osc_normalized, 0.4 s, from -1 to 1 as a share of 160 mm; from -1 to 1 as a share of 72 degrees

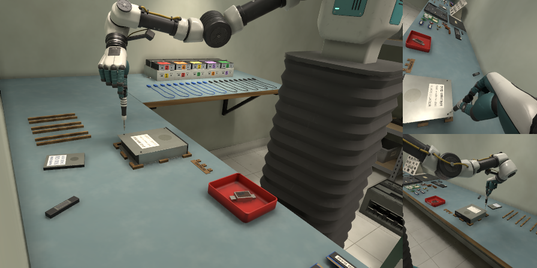R 557 -400 973, 0 15 -99, 62 78 12, 2, tips 22 36 125, 15 62 125, 6 43 66, -9 41 58, -20 38 54. Base. Camera 968 363 1226, -65 -65 -40, -73 67 9

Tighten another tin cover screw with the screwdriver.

[0.007, 0.003, -0.073, 0.002, -0.009, 0.000, 1.00, 0.000, 0.000, 0.000, 0.000, 0.000, 0.000, 0.000, 0.000, 0.000, 0.000, 0.000, 0.000, 0.000, 0.000, 0.000, 0.000, 0.000, 0.000]
